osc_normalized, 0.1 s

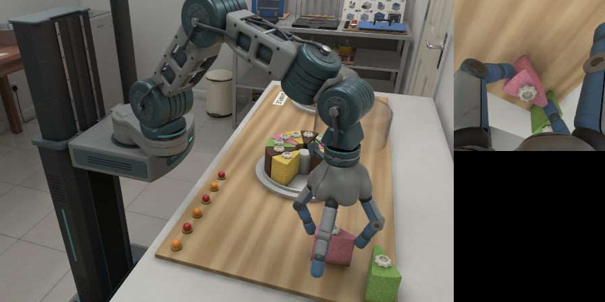R 629 -251 80, 7 -2 -100, 98 -16 7, 71, tips 0 -44 157, 117 0 144, 0 46 157, -116 0 145. Base. Camera 622 -848 574, -29 82 -49, 94 33 0

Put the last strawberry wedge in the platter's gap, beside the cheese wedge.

[-0.013, 0.018, 0.085, 0.000, 0.000, 0.069, 0.30, 0.000, 0.000, 0.000, 0.015, 0.000, -0.015, 0.000, 0.000, 0.000, 0.000, 0.000, 0.000, 0.000, 0.000, 0.000]
